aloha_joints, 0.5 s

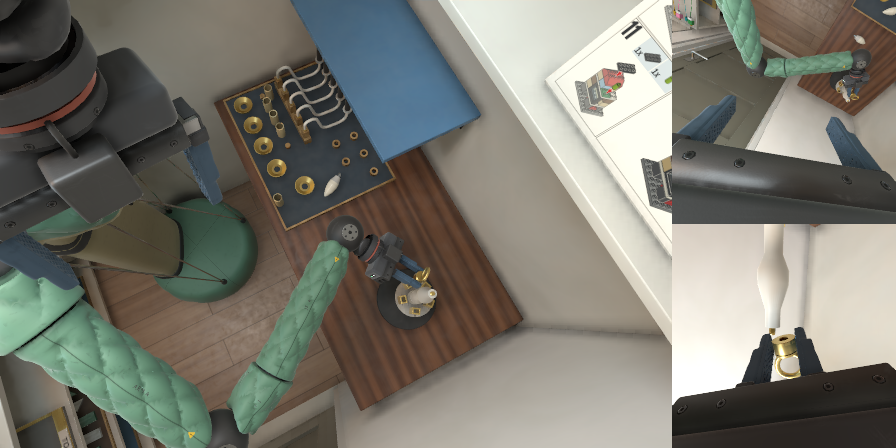R joints 43 47 -63 111 -18 -91 74, 827 -336 319, 79 -55 -26, 49 83 -25, 27. L joints 124 2 -72 91 126 -89 43, 463 -317 933, -6 -28 -96, 83 51 -20, 110. Torso joints 921. Base. Camera 601 -400 1215, 5 24 -97, 99 -11 2
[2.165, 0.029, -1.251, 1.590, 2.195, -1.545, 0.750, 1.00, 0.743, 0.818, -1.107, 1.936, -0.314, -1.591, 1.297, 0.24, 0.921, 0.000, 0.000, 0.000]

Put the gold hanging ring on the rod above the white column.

[2.164, 0.030, -1.250, 1.590, 2.195, -1.545, 0.749, 1.00, 0.708, 0.845, -1.031, 1.889, -0.408, -1.470, 1.563, 0.17, 0.921, 0.000, 0.000, 0.000]
